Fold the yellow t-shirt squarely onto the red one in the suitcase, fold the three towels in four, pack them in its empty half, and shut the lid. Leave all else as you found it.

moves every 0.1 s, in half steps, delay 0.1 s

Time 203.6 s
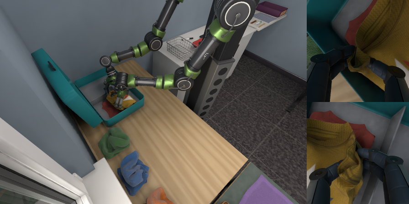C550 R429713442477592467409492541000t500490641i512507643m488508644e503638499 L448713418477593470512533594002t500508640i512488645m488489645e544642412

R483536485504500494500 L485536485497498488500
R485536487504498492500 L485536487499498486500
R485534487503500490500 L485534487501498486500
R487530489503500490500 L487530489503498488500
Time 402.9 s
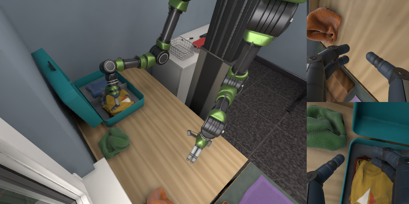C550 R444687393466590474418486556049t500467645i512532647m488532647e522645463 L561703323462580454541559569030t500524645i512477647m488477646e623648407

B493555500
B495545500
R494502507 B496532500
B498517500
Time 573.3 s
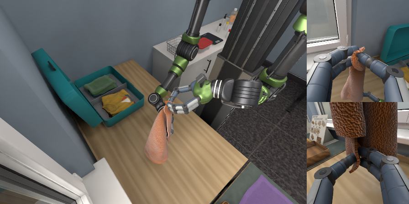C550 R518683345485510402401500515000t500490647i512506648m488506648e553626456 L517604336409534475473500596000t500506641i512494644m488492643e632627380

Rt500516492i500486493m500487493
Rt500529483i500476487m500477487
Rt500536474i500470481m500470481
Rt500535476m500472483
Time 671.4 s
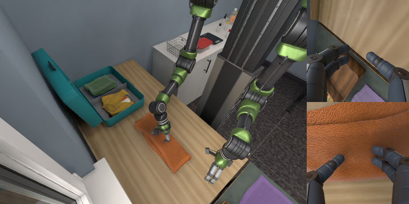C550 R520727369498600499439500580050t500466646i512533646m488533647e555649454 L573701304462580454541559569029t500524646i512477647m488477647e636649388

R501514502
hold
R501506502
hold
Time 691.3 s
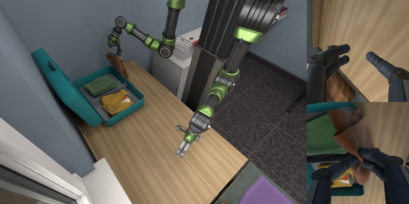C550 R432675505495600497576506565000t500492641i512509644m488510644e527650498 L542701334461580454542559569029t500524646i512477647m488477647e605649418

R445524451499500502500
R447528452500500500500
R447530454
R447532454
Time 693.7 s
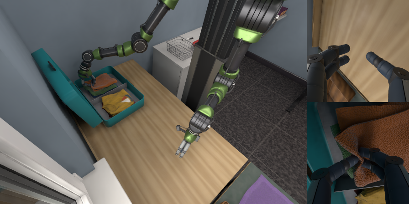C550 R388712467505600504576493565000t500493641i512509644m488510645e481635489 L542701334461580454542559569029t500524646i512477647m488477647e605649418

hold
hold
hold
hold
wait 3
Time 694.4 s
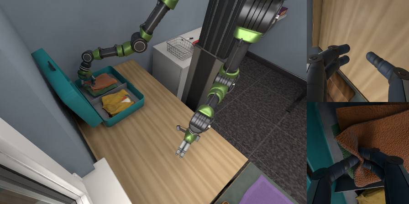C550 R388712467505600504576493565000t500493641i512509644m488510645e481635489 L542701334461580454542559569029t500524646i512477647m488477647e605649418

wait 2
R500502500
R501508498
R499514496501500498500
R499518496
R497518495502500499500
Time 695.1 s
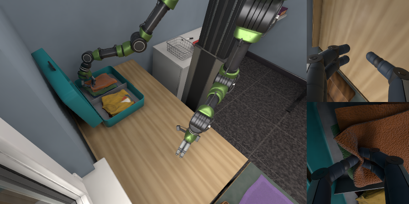C550 R387714466506600504576493565000t500493641i512509644m488510645e480634488 L542701334461580454542559569029t500524646i512477647m488477647e605649418

R497516495
hold
hold
hold
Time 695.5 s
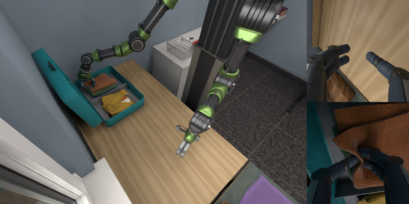C550 R387716466506600505576492565000t500493641i512509644m488510645e478632487 L542701334461580454542559569029t500524646i512477647m488477647e605649418

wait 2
Rt500521488i500482491m500480491
R501498498t500508496i500493496m500492496
Rt500489503i500510501m500508501
Rt500480504i500518502m500516502
R500500500t500478504i500518502m500518502
Rt500482503i500517502m500516502
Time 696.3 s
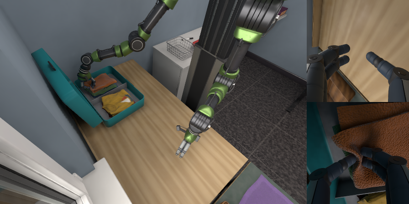C550 R386716465506600505576492565021t500481644i512519645m488519646e478632487 L542701334461580454542559569029t500524646i512477647m488477647e605649418

Rt500494501i500512501m500512501
Ri500509500m500509500
Rt500503500i500506500
R504498501i500503501m500503500
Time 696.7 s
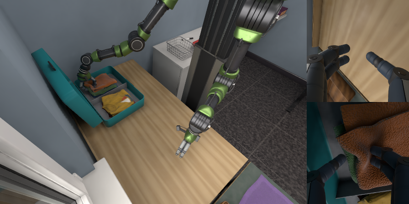C550 R386716465506600505576492565045t500470646i512532646m488532647e477632487 L542701334461580454542559569029t500524646i512477647m488477647e605649418

R502492501i500500501m500500501
R502482501498500501500i500498501m500498501
R502468499497500503500i500497500m500497500
R504456499494500507500i500496500m500496500
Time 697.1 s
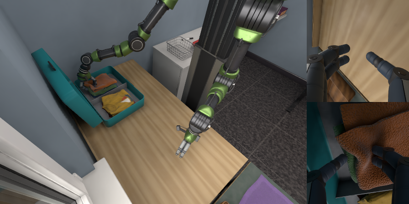C550 R386715465506600505576492565043t500472646i512532647m488532647e479633488 L542701334461580454542559569029t500524646i512477647m488477647e605649418

R509448498493498509500i500496500m500496500
R517446499493494509500i500496500m500496500
R523442498493490509500
R528442497493486509500
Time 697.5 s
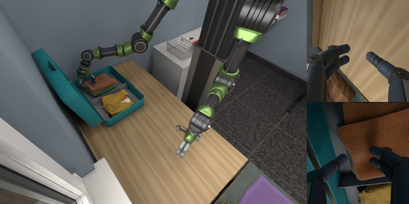C550 R387707465502600502575498566039t500472646i512528647m488528647e485637489 L542701334461580454542559569029t500524646i512477647m488477647e605649418

R532444499494486507500
R532448499494486507500
R529452500496486505500
R527456499496488505500
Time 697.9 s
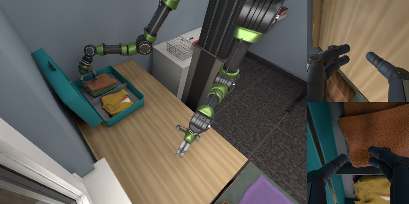C550 R392699465498600498570503572038t500472646i512527647m488527647e492641491 L542701334461580454542559569029t500524646i512477647m488477647e605649418

R523466500497492503500
R515478500
hold
hold
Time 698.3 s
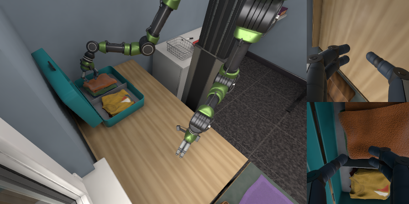C550 R395694464496600497566505575038t500472646i512527647m488527647e495642491 L542701334461580454542559569029t500524646i512477647m488477647e605649418

hold
hold
R502490501e498492499 L502492501e499492498
R502476501e500478500 L502476501e499478498
R502456501e498460499 L502458501e499462498
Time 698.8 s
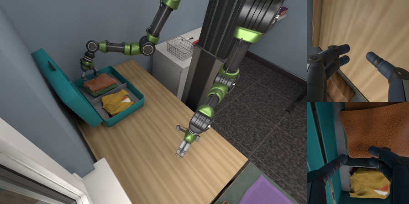C550 R395692464496600497566505575038t500472646i512527647m488527647e495641491 L542700334461580454542559569029t500524646i512477647m488477647e605648418

R502438501e498448499 L502440501e499450498
R504432501e498444499 L502432501e499444498
R504432501e498442499 L502432501e499444498
R502440501e498442499 L502440501e499444498
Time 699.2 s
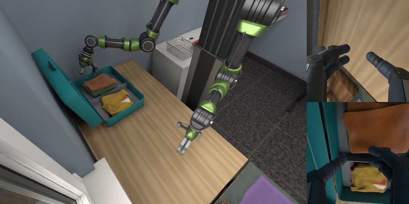C550 R395683464496600497566505575038t500472646i512527647m488527647e495633491 L542691334461580454542559569029t500524646i512477647m488477647e605640418

R502442501e498442499 L502444501e499444498
R502442501e498442499 L502444501e499444498
R502446501e500442500 L502446501e500444500
R502456501e500444500 L502456501e500444500
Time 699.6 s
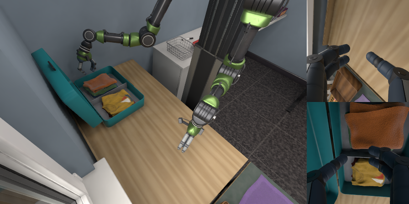C550 R395674464496600497566505575038t500472646i512527647m488527647e495624491 L542682334461580454542559569029t500524646i512477647m488477647e605631418

hold
hold
hold
hold
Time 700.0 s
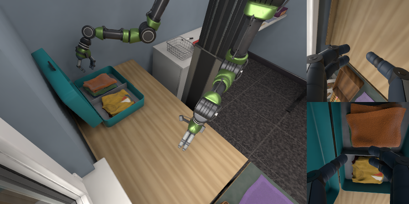C550 R395671464496600497566505575038t500472646i512527647m488527647e495619491 L542679334461580454542559569029t500524646i512477647m488477647e605626418

R504494501501492502500
R505494504501484504500
R507492506500472506500
R506492508500462506500
R508490508502456509500
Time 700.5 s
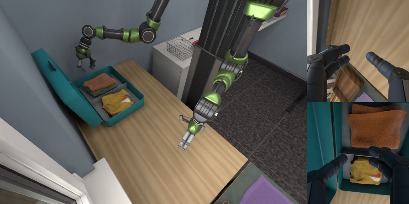C550 R395670465494600497559506580038t500472646i512527647m488527647e495619492 L542679334461580454542559569029t500524646i512477647m488477647e605626418

R508490508502454509500
R508490508502454509500
R508490508502454509500
R508490508502454509500
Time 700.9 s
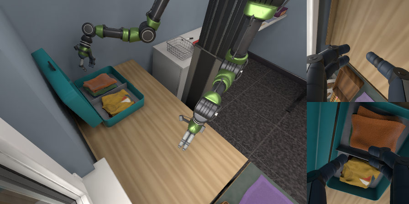C550 R396669466490599496537507593038t500472646i512527647m488527647e494619493 L542678334461580454542559569029t500524646i512477647m488477647e605626418

R508490508502454509500
R508490508502454509500
R507490510502454509500
R507490510502452509500
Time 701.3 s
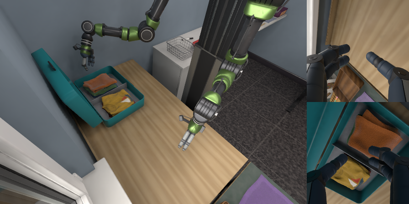C550 R397668467487599494512508599038t500472646i512527647m488527647e493618494 L542678334461580454542559569029t500524646i512477647m488477647e605626418

R507490510502452509500
R508490508502452509500
R508492508502454509500
R508490508502454509500
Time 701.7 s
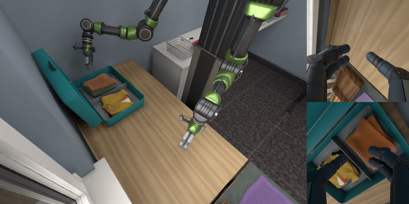C550 R398667469483598491486507599038t500472646i512527647m488527647e490617495 L542678334461580454542559569029t500524646i512477647m488477647e605626418

R508490508502454509500
R507490510502454509500
R507490510502454507500
R508492508502460507500
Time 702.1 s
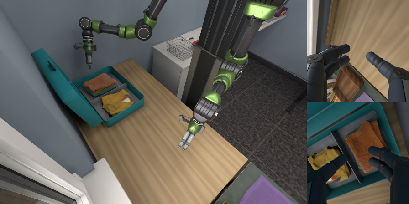C550 R398665470481597488461504592038t500472646i512527647m488527647e488616495 L542678334461580454542559569029t500524646i512477647m488477647e605626418

R507492506501468504500
hold
hold
hold
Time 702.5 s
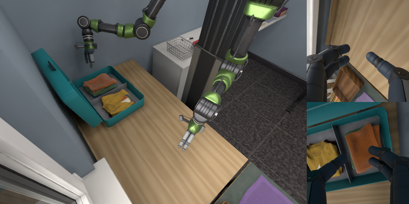C550 R399665471481597485446503584038t500472646i512527647m488527647e486615496 L542678334461580454542559569029t500524646i512477647m488477647e605626418

hold
B499500500
B491503500
B477508501
B463512502
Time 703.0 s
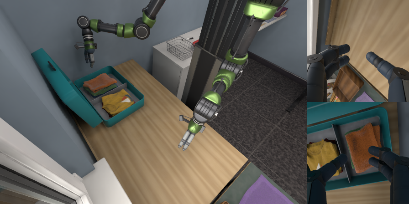C550 R400665471482597485446503584038t500472646i512527647m488527647e490615497 L543679334462580454542559569029t500524646i512477647m488477647e609626420

B459514503
B465512502
B480507501
hold
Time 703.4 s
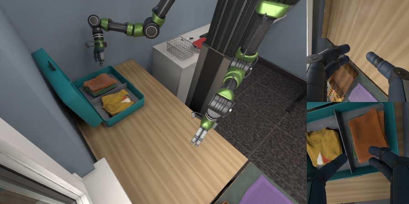C550 R418663477481597484445503584038t500472646i512527647m488527647e504615501 L562678340461580454540560569029t500524646i512477647m488477647e624626425

hold
hold
hold
R511494505499500502500
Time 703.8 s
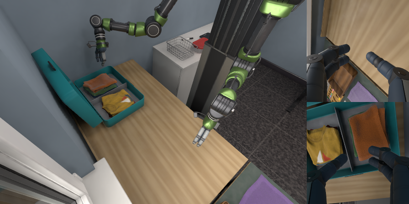C550 R414666475482597485445503584038t500472646i512527647m488527647e503615501 L558679339462580454541559569029t500524646i512477647m488477647e622626424

hold
R515490504
hold
hold
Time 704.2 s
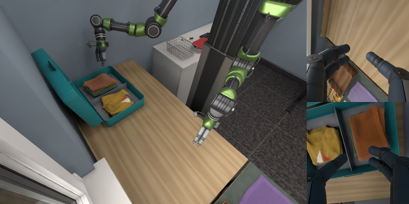C550 R417664476481597484445502584038t500472646i512527647m488527647e504615501 L561678340461580454541560569029t500524646i512477647m488477647e623626425

hold
hold
hold
hold
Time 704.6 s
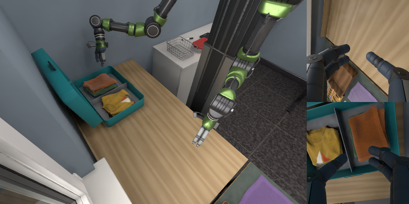C550 R415665475481597485445502584038t500472646i512527647m488527647e503615501 L559679339462580454541559569029t500524646i512477647m488477647e623626424

R505490497500494506500t500499500 L506498502
R501486490500488513500i500501500m500501500
R499480483500480521500
R497476480499474527500t500499500
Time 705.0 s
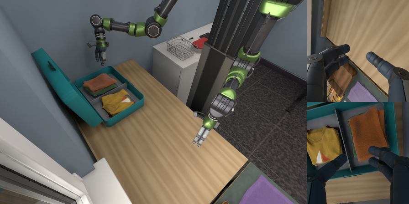C550 R416664475478596484442500582039t500471646i512527647m488527647e504616501 L560678340462580454541559569029t500524646i512477647m488477647e623626424

R497472480499470531500
R499470481499468533500t500498500i500502500m500502500
R500470479498466535500
R500468479498466535500
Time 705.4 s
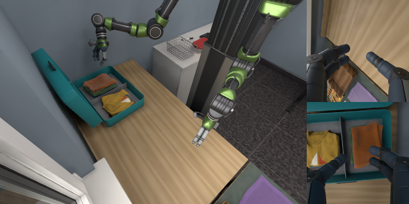C550 R415659472465591479431490571041t500470646i512529647m488529647e508618500 L560679339462580454541559569029t500524646i512477647m488477647e623626424

R498470477498466535500
R498470479498466535500t500499500i500501500m500501500
R496470478498466535500
R498470479498468535500t500498500i500502500m500502500
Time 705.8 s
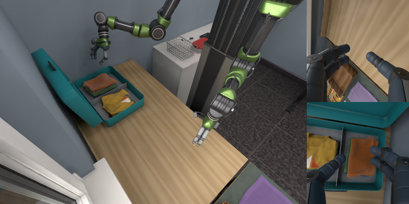C550 R414655468453583471422476558044t500469646i512530647m488530647e511619500 L560678339462580454541559569029t500524646i512477647m488477647e623626424

R498470479498468535500
R498470479500468535500t500498500
R496468478501466534500
R495466476503466534500i500501500m500501500
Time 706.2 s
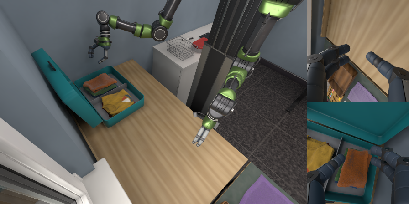C550 R413650464444573461419461543047t500467646i512531647m488531647e514620499 L560678339462580454541559569029t500524646i512477647m488477647e623626424

R492462471509468532500
R489460468516470532500t500499500i500502500m500502500
R488454463522472531500
R486454461525472530500t500498500
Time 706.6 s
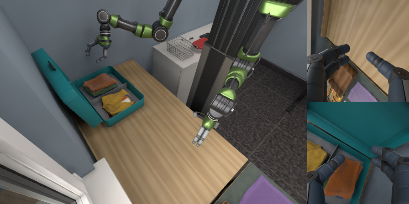C550 R411644459440565454421445526049t500467646i512532647m488532647e514620498 L560678339462580454541559569029t500524646i512477647m488477647e623626424

R486452461525472530500
R486452461525472530500i500502500m500502500
R486450463525472530500
R486452463525472530500t500499500
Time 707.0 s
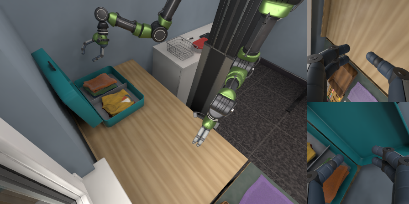C550 R408637453436561453429430506051t500465646i512534647m488534647e511619495 L560678339462580454541559569029t500524646i512477647m488477647e623626424

R486452461525472530500
R486452461525472530500t500498500i500501500m500501500
R485450460525472530500
R481452459523472528500t500498500i500502500m500502500
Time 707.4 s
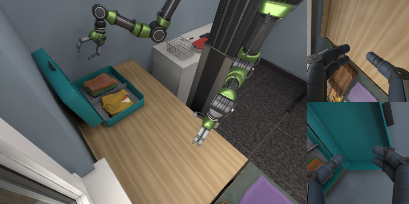C550 R405629447434557451442420486054t500464646i512535647m488535647e509617491 L560678339462580454541559569029t500524646i512477647m488477647e623626424

R474454455522474523500
R465454448520476516500t500498500i500502500m500502500
R458456444518482503500
R450458442516486494500t500498500i500502500m500502500
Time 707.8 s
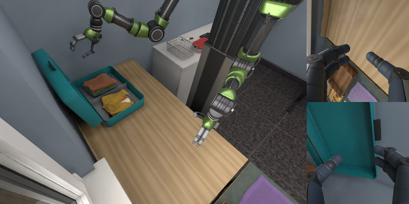C550 R401622439434555449455417468057t500462646i512536647m488536647e502613486 L560678339462580454541559569029t500524646i512477647m488477647e623626424

R450462444514490489500
R454468449509492490500
R470476466506496493500
hold
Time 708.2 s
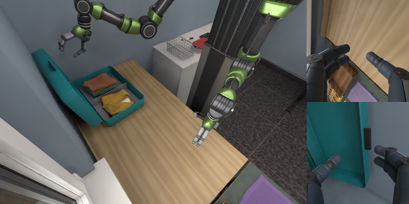C550 R393617430440562449453422460060t500461646i512538647m488538647e491604480 L560679339462580454541559569029t500524646i512477647m488477647e623626424

hold
hold
hold
hold
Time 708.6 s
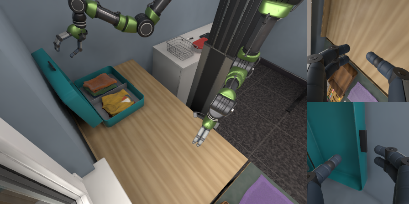C550 R392616429441563449452422459060t500461646i512538647m488538647e490603479 L560678339462580454541559569029t500524646i512477647m488477647e623626424

R495506494501500498500
R487514488
R480522482503500497500
R475526478
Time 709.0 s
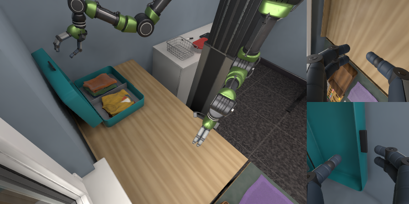C550 R390617428442564450452423459060t500461646i512538647m488538647e488601478 L560678339462580454541559569029t500524646i512477647m488477647e623626424

R472530475503498497500
R468532474503498497500
R466530473504498495500
R467530472504500495500t500501500i500500499m500499500
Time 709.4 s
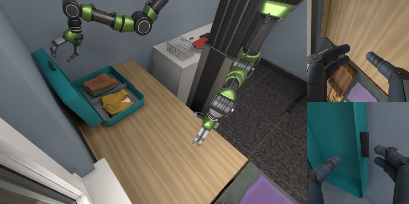C550 R385622424443566450451425457060t500461646i512538647m488538647e485596475 L560678339462580454541559569029t500524646i512477647m488477647e623626424

R467526472504500495500
R467522470504500495500i500499500
R470516473505500497500
R476512476503500497500
